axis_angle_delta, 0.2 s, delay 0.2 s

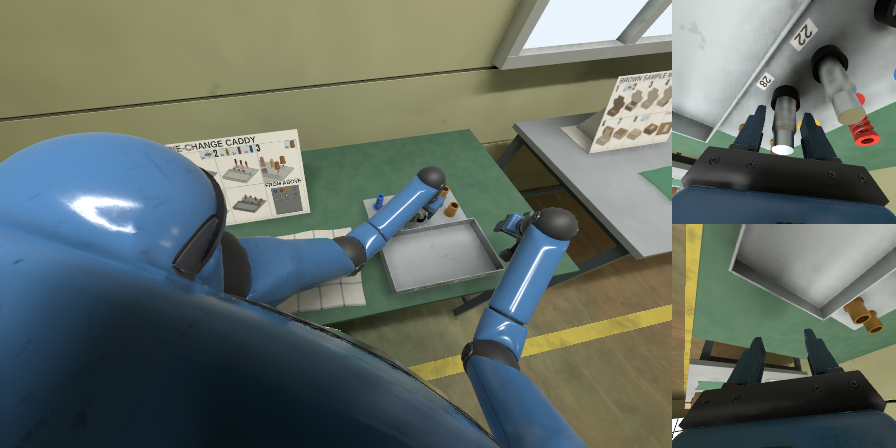R 680 -192 136, 50 0 -86, 0 100 0, 56. L 682 56 57, 32 -8 -94, 26 97 0, 50. Base. Camera 88 38 760, 45 30 -84, 55 -83 0

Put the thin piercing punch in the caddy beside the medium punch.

right position: -0.2 0.4 -0.2; rotation: -0.56 0.13 0.82 1.2
left position: 0.0 0.1 5.0
base: 0.0 0.0 0.0
